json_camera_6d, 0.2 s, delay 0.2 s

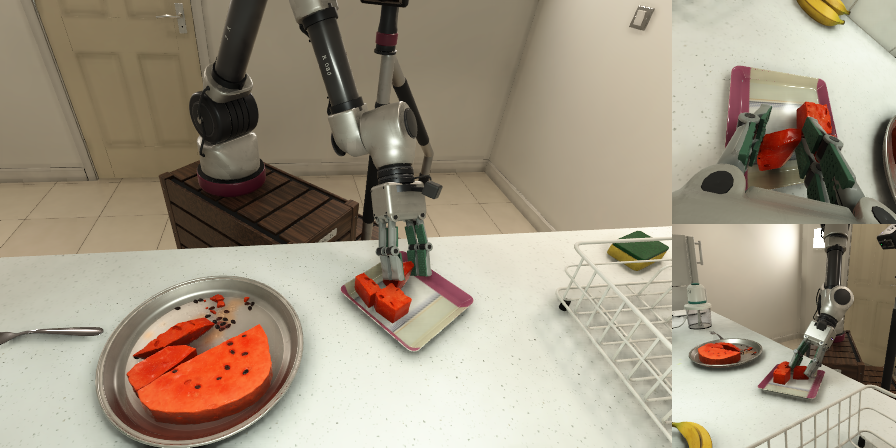R 122 76 672, 10 99 -5, -90 7 -44, 43. Camera 1412, 5 -80 -60
{"arm": {"position": [0.122, 0.076, 0.672], "rotation": [0.430, -0.087, -0.899, -0.897, 0.073, -0.436], "gripper": 0.043}}

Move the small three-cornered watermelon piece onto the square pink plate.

{"arm": {"position": [0.122, 0.076, 0.672], "rotation": [0.425, -0.086, -0.901, -0.899, 0.080, -0.432], "gripper": 0.091}}
